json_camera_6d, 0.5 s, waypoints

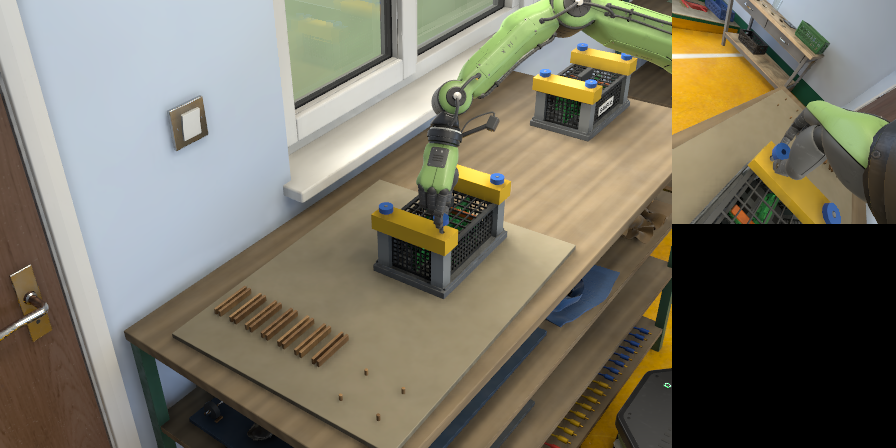R 202 -13 1535, 5 83 55, -38 53 -76, 12, tips 14 28 124, 16 66 125, 7 45 63, -10 43 56. Base. Camera 1037, -6 -83 -55
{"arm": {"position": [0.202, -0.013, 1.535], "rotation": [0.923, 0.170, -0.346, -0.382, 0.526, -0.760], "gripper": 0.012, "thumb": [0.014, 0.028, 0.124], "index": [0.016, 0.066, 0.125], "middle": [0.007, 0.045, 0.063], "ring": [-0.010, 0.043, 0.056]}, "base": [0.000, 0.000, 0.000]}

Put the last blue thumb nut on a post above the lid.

{"arm": {"position": [0.202, -0.009, 1.539], "rotation": [0.923, 0.169, -0.346, -0.382, 0.526, -0.760], "gripper": 0.000, "thumb": [0.015, 0.038, 0.122], "index": [0.017, 0.057, 0.122], "middle": [0.007, 0.045, 0.063], "ring": [-0.010, 0.042, 0.056]}, "base": [0.000, 0.000, 0.000]}
